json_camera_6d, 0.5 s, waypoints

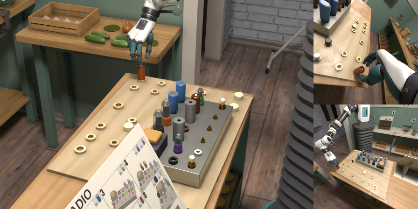R -49 -168 1722, 0 85 53, -58 43 -69, 34, tips 15 22 124, 24 71 126, 6 71 125, -10 40 66, -21 40 59. Base. Camera 882, 0 -85 -53
{"arm": {"position": [-0.049, -0.168, 1.722], "rotation": [0.814, 0.311, -0.490, -0.581, 0.434, -0.689], "gripper": 0.034, "thumb": [0.015, 0.022, 0.124], "index": [0.024, 0.071, 0.126], "middle": [0.006, 0.071, 0.125], "ring": [-0.010, 0.040, 0.066], "little": [-0.021, 0.040, 0.059]}, "base": [0.000, 0.000, 0.000]}

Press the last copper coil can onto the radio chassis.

{"arm": {"position": [-0.056, -0.157, 1.727], "rotation": [0.808, 0.316, -0.498, -0.589, 0.431, -0.683], "gripper": 0.034, "thumb": [0.014, 0.022, 0.124], "index": [0.024, 0.072, 0.126], "middle": [0.006, 0.072, 0.125], "ring": [-0.010, 0.041, 0.065], "little": [-0.021, 0.040, 0.059]}, "base": [0.000, 0.000, 0.000]}
